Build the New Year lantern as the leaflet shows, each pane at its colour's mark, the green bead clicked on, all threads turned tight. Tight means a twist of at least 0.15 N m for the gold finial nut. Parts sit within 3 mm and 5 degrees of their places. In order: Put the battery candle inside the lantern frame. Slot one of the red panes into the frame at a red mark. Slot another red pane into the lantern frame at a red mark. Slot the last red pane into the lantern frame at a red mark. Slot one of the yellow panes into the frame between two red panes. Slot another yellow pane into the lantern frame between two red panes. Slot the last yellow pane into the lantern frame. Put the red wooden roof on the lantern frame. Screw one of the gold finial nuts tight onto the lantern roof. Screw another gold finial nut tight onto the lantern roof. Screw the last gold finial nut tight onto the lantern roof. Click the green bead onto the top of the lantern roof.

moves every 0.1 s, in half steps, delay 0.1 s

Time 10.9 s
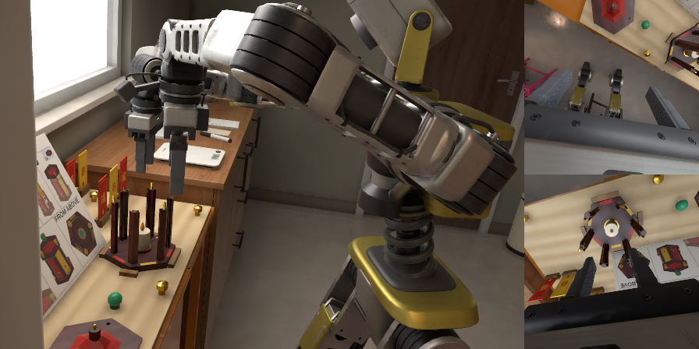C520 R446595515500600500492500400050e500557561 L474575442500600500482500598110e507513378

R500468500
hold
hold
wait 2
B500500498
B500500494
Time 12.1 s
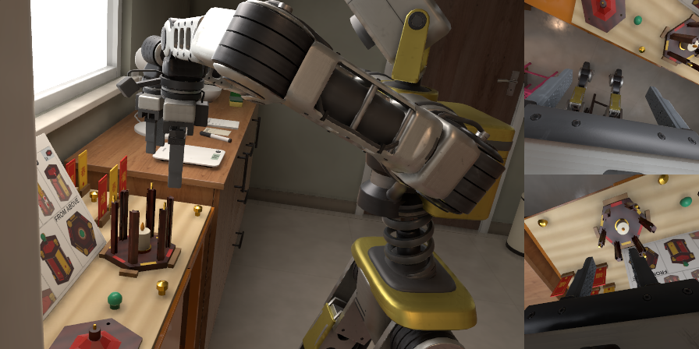C520 R452591527500600500483500402050e509556567 L473575451500600500491500600110e500513385

B500500453
B500500447
L501500502 B500500442
R501500502 B500500437
B500500432
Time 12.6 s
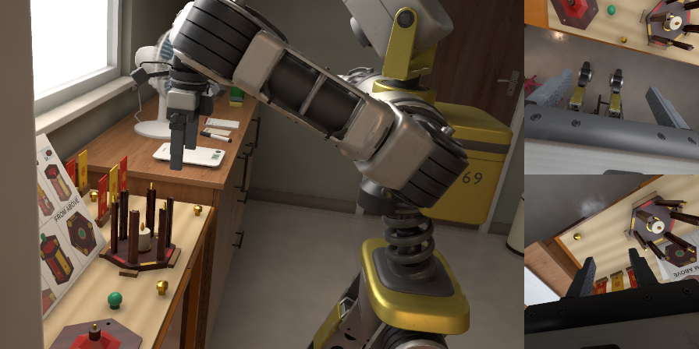C520 R470591551500600500462500407050e534555578 L474575473500600500513500599110e486512402

B500500428
B500500425
B500500423
B500500421
B500500419
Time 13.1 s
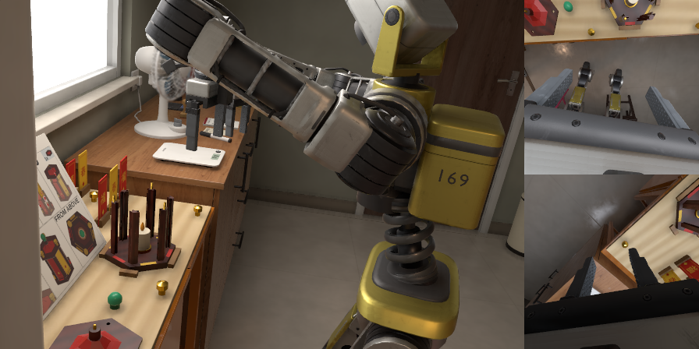C520 R501591577500600500437500422050e571555584 L483575501500600500541500591110e474513429

B500500418
B500500418
B500500418
B500500419
B500500421
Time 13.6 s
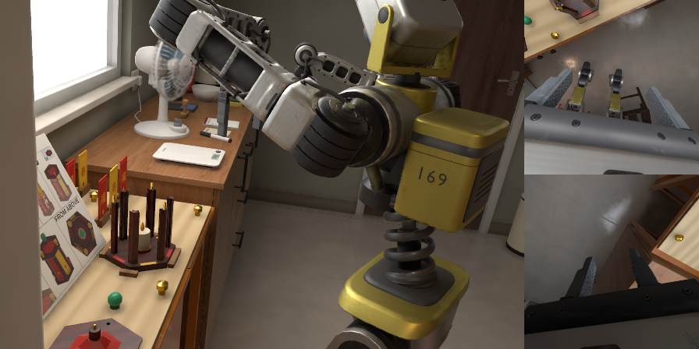C520 R543591594500600500416500446050e611555579 L501575527500600500567500574110e471513462

B500500423
L500500500 B500500426
B500500430
B500500434
B500500438
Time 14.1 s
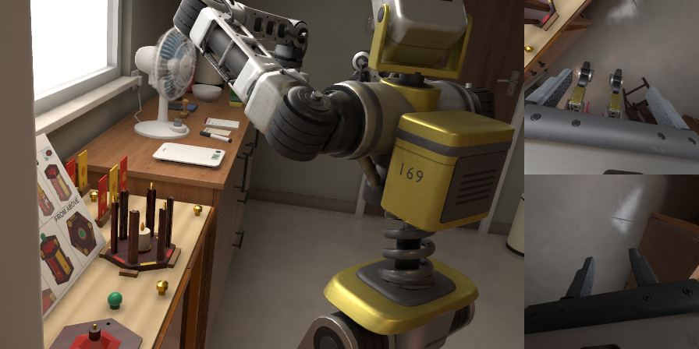C520 R582591597500600500404500471050e644555564 L524575544500600500585500552110e477513490

B500500443
B500500448
B500500454
B500500461
R498500501 L498500501 B500500467
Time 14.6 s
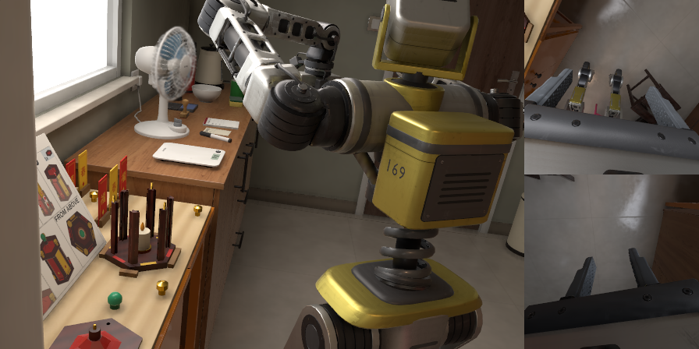C520 R609591592500600500400500490050e663555548 L542575552500600500594500535110e485513508

B500500474
B500500481
B500500488
R497500499 L497500499
B506500499
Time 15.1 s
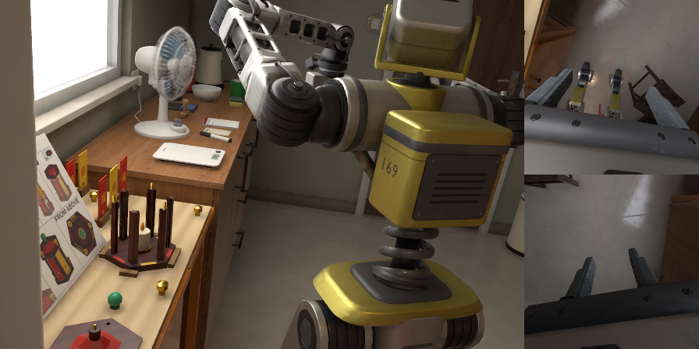C520 R617591590500600500400500497050e668556543 L548575554500600500596500529110e488513514

B517500500
B531500500
B542500500
B551500500
B558500499
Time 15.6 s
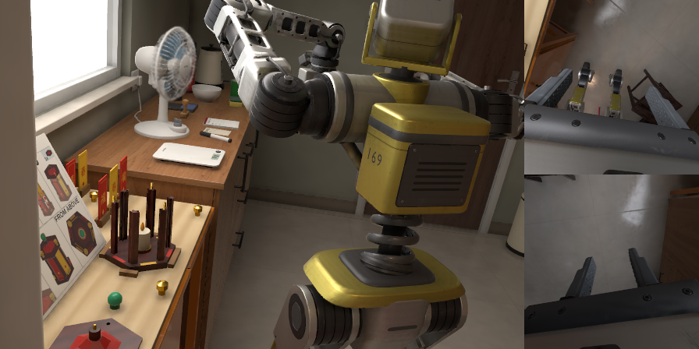C520 R612591607500600500400500497050e663556560 L542574571500600500596500529110e483513531

B561500499
B561500500
B559500500
B553500500
B544500499
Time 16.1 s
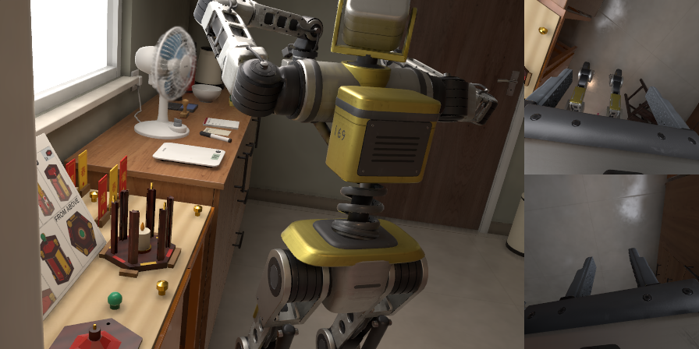C520 R603591639500600500400500497050e654556591 L533575603500600500596500529110e473513562

B534500499
B522500500
B509500501
B501500503
B499500508
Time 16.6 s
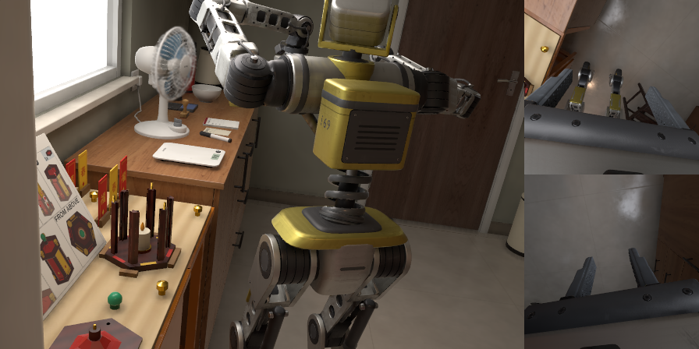C520 R599591649500600500400500497050e650556602 L530575613500600500596500529110e470513572

B499500514
B500500520
R498500501 B501500526
B501500532
B500500538
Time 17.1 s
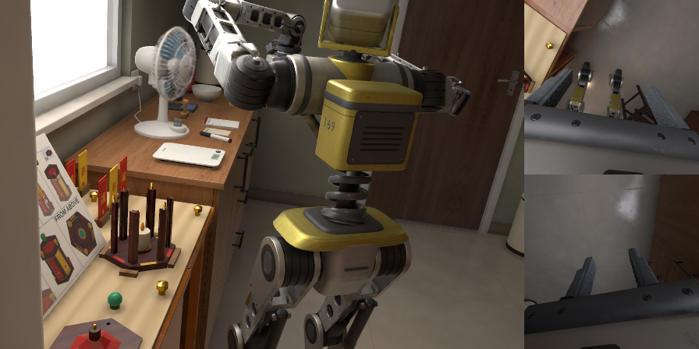C520 R588591652500600500401500488050e642556609 L521575610500600500593500537110e466513565

B500500544
L499500498 B500500549
R498500501500498500500 B500500553
B500500557
B500500562
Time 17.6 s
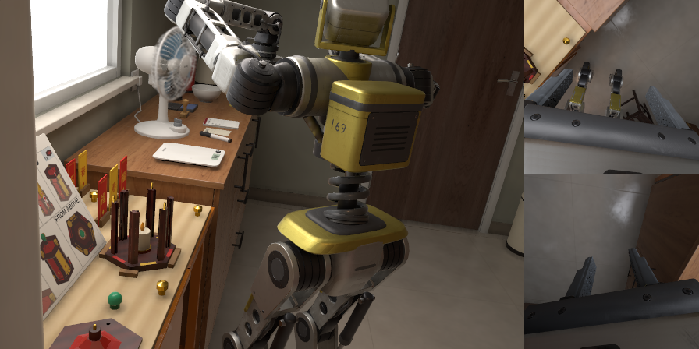C520 R560591655500600500405500468050e622556624 L504575601500600500584500554110e458513546

B500500566
B500500570
L499500498 B500500573
B500500576
B500500578
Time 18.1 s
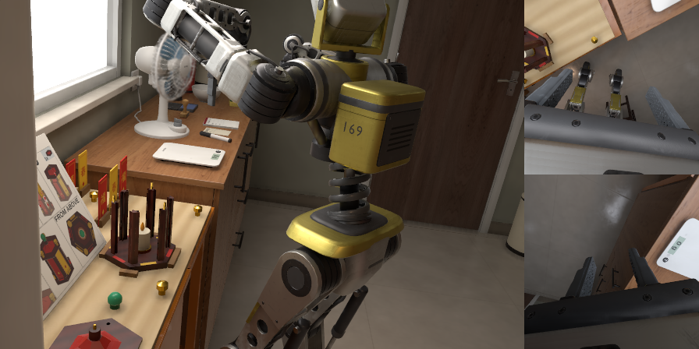C520 R522591651500600500417500444050e590556638 L482575584500600500566500575110e453513518

R497500499 B500500580
B500500581
B500500583
B500500583
B500500583
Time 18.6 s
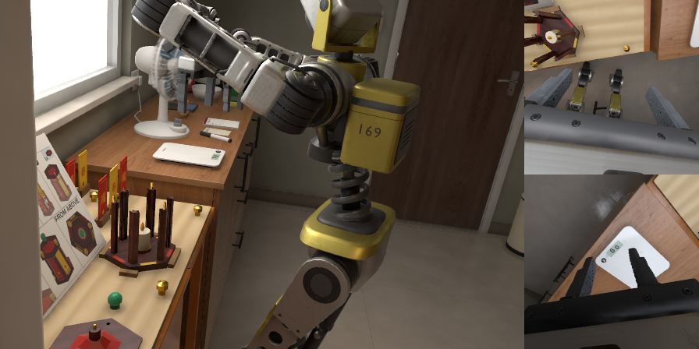C520 R481591634500600500439500421050e550556643 L464575557500600500539500592110e457513486

B500500583
B500500583
B500500581
B500500579
B500500577
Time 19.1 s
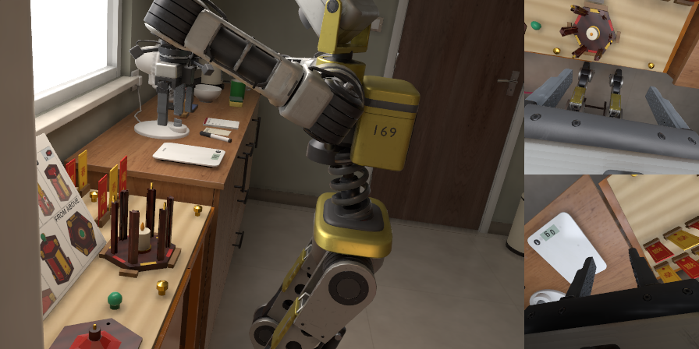C520 R447591605500600500467500406050e510556634 L456575527500600500508500600110e471513456

B500500575
B500500572
R501500502 B500500568
B500500565
B500500561
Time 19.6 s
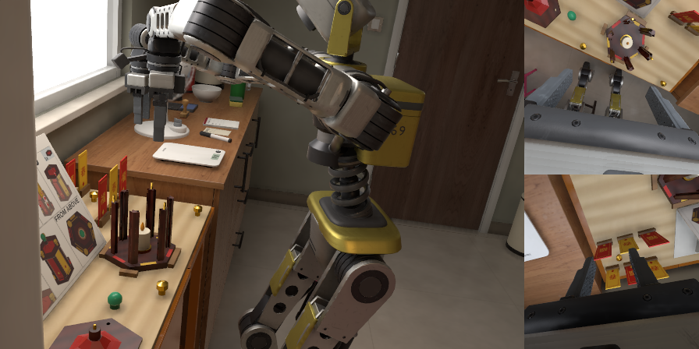C520 R427591572500600500494500400050e479556618 L456575499500600500481500598110e490513436

B500500556
B500500551
R501500502 B500500547
L498500501 B500500541
B500500536
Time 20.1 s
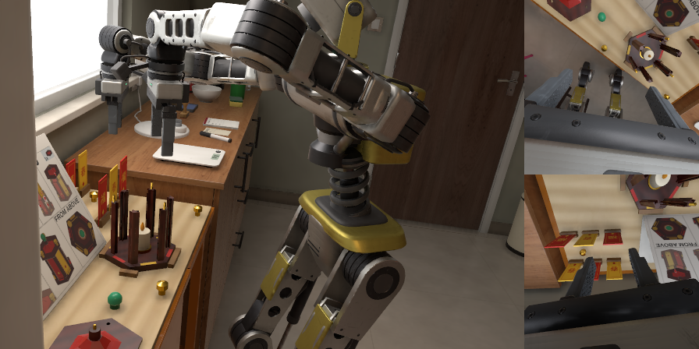C520 R419591546500600500513500401050e461556601 L461575480500600500463500593110e507513424

B500500530
B500500524
R501500502 L501500502 B500500518
B500500512
B500500506
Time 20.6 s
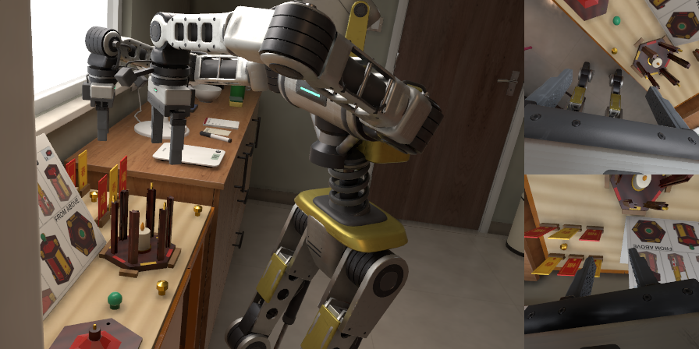C520 R417591535500600500521500402050e454556593 L464575472500600500455500589110e514513421

hold
hold
hold
hold
L511500469
L522500437
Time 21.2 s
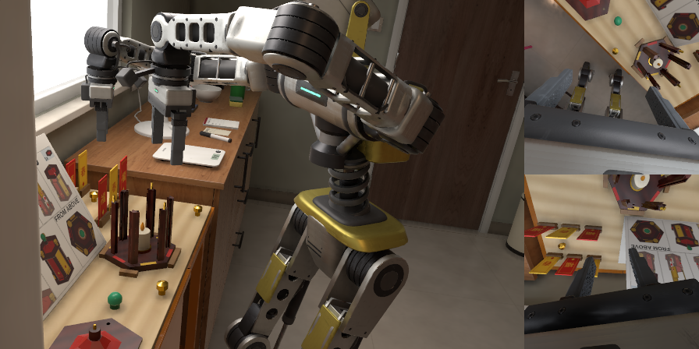C520 R417591534500600500522500402050e454556593 L465575472500600500455500589110e516513419

L527500424
L528500426
L527500428
L522500433e545502462
L513500458
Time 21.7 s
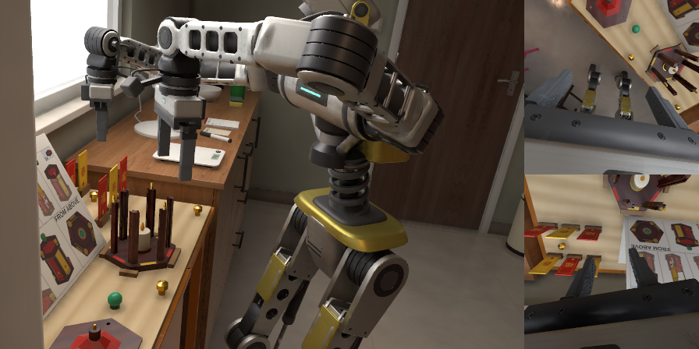C520 R417591534500600500522500402050e454556593 L472575451500600500455500589110e529514405

hold
hold
L501500502
hold
R501502502500506500474
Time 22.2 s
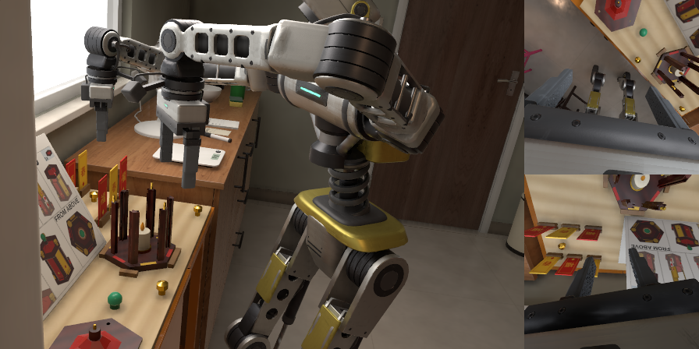C520 R417591534500600500522500402050e454556593 L473575448500600500455500589110e530514404

R498520510500540500500
R495536519500576500500
R494542526500592500500
R491540532500594500500
R490538534500594500500
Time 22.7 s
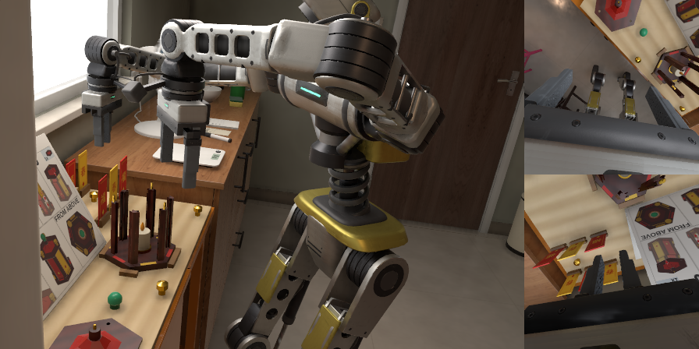C520 R415599539500600500466500406024e457558597 L473575448500600500455500589110e530514404

R490536534500594500500
R492536534500594500500
R492538534503594501500
R493542529503594501500
R493544525500590500500
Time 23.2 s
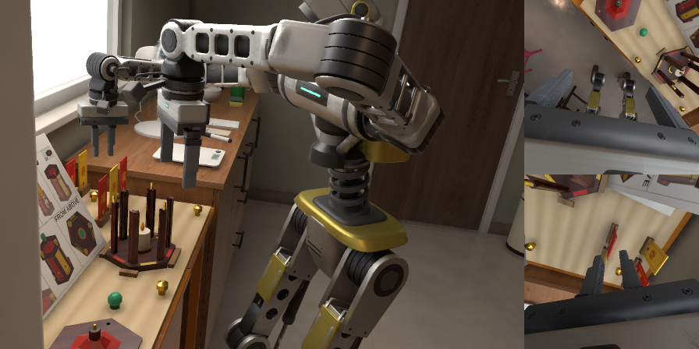C520 R413609548500600500405500468024e461561602 L473575448500600500455500589110e530514404

R496548517500562500500
R499548507500530500500
R502530499500512500500
hold
hold
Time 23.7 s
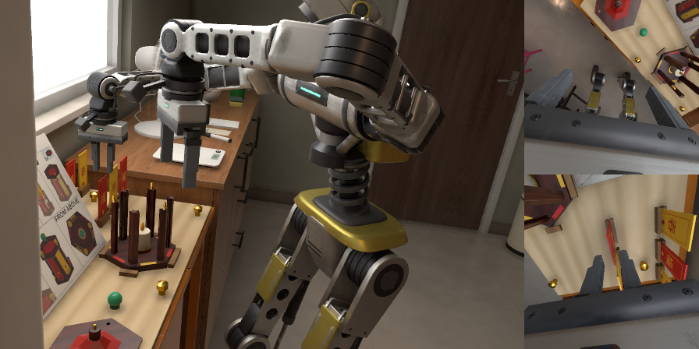C520 R413620551501600500400500509024e463563603 L473575448500600500455500589110e530514404

hold
R499518498
R498536496500498500500
R499548498
R499548498
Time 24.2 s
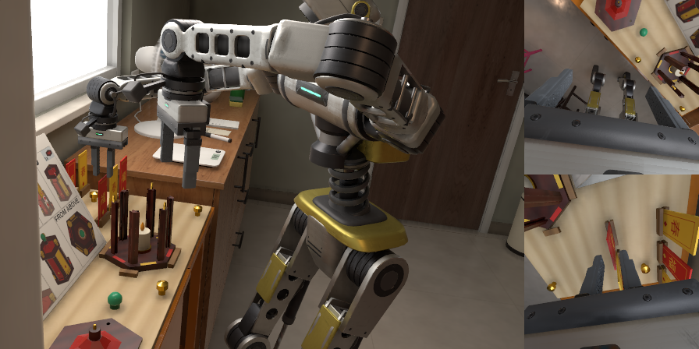C520 R412625551500600500400500508024e463565602 L473575448500600500455500589110e530514404

R502540499
R500526500
R500512500
hold
hold
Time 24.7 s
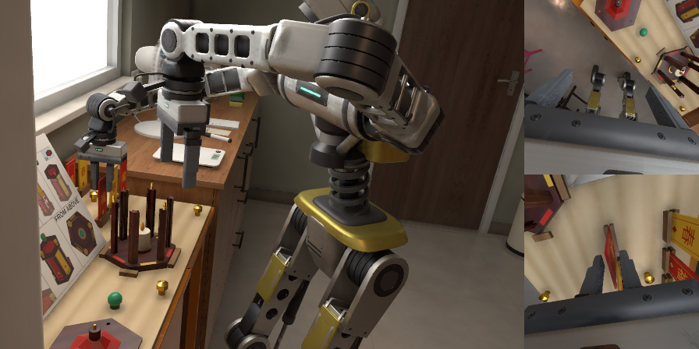C520 R413633551500600500400500507024e463568601 L473575448500600500455500589110e530514404

R500500500500500500476
hold
hold
hold
hold
hold
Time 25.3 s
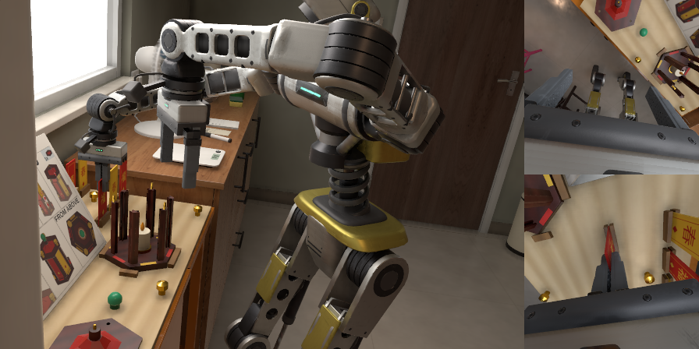C520 R412633551500600500400500508002e463568601 L473575448500600500455500589110e530514404

R500468500
R501436497
R511418491
R525414481500500500500
R537414469
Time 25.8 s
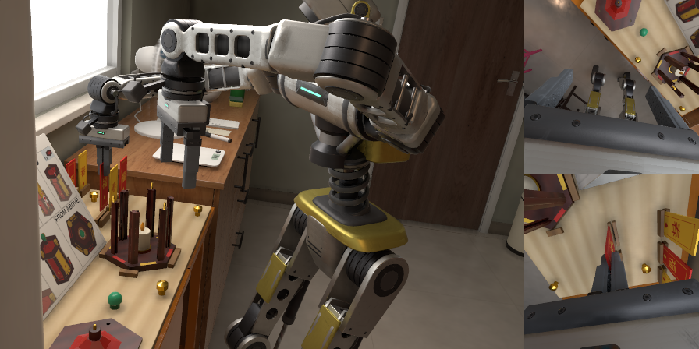C520 R415616548500600500400500507002e462563603 L473575448500600500455500589110e530514404

R547420463500506500500
R552426459500536500500
R554430458499568498500
R553430456499584498500e482482482
R553434456500592500500e479466481
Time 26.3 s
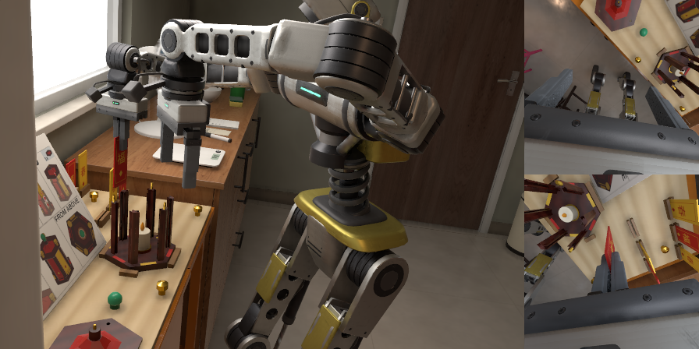C520 R429595537500600500413500549002e459558600 L473575448500600500455500589110e530514404

R557444455500596500500e478458479
R556462457499588498500e482460482
R534498473499556498500e491478489
R511528491499522498500e501494502
R502528499
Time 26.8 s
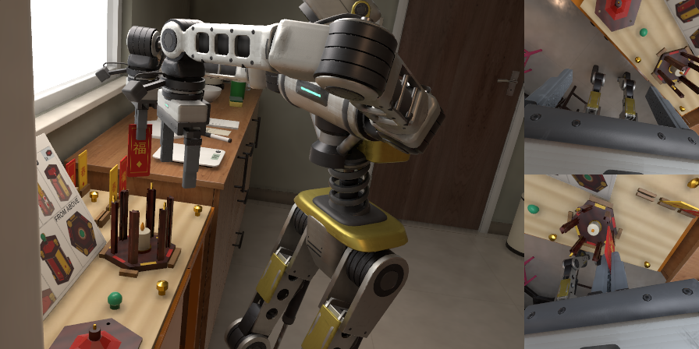C520 R440590529500600500456500590002e456551597 L473575448500600500455500589110e530514404

R498510501500500500500
hold
hold
R497510499
R495520498500502500500
